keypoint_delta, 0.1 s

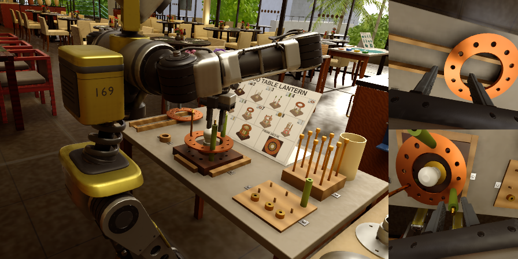R 96 376 947, 0 100 0, 86 0 -52, 32. L -69 464 1388, 0 100 0, 78 0 63, 61. Base. Camera 1297, 3 38 92, 100 -7 0

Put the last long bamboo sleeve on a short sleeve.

R500470500500500500500500500 L500500500500500500500500500 B500500500
